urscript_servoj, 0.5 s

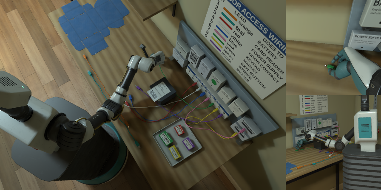R joints 39 2 75 0 -61 51, 695 -228 29, 36 44 -82, 78 -63 0, 10, tips 15 29 124, 15 65 125, 6 44 74, -10 41 66, -21 39 59. Torso joints 316. Base. Camera 44 -552 1216, 30 21 -93, 47 -88 -5
servoj([0.6734, 0.0272, 1.3122, -0.0030, -1.0679, 0.8856])
rq_move(228)
set_thumb([0.015, 0.029, 0.124])
set_index([0.015, 0.065, 0.125])
set_middle([0.006, 0.044, 0.074])
set_ring([-0.010, 0.041, 0.066])
set_little([-0.021, 0.039, 0.059])
set_torso([0.316])
set_base([0.000, 0.000, 0.0000])

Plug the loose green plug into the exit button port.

servoj([0.6621, 0.0248, 1.2774, -0.0072, -1.0213, 0.8877])
